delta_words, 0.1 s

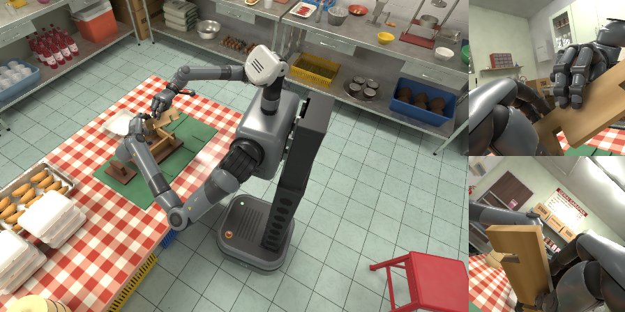R -327 897 902, -37 70 -61, -29 -71 -64, 6, tips 17 36 123, 24 58 124, 6 58 124, -13 40 62. L -371 929 879, 32 68 66, 36 56 -75, 50, tips 17 -13 124, 26 -79 125, 6 -79 124, -14 -43 56. Base. Camera 1920, 2 80 60, 100 -2 0

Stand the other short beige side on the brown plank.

R right 0 tipaway 0 close 6t504529486i499484493m500485492r500500497 L right 0 tipaway 0 close 14t502482497i499510499m500509498r500500500 B500500500
